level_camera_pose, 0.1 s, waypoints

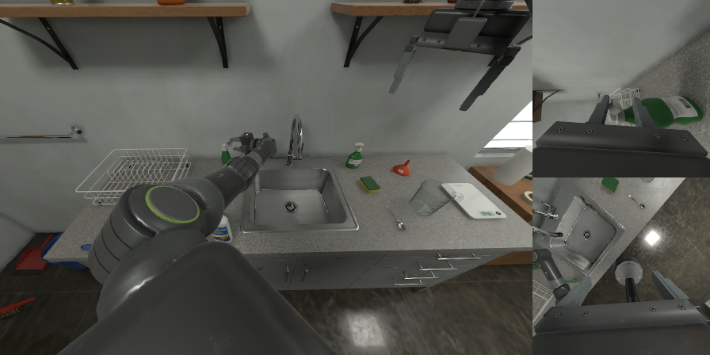R 315 137 365, 0 100 0, 72 0 -69, 110. L -163 532 766, -83 27 49, 23 96 -14, 42. Camera 1652, 0 71 70, 100 0 0
R579534341500600500572500431110 L459633441417527549523596486042

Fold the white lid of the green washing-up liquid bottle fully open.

L460635442417527549524596486042
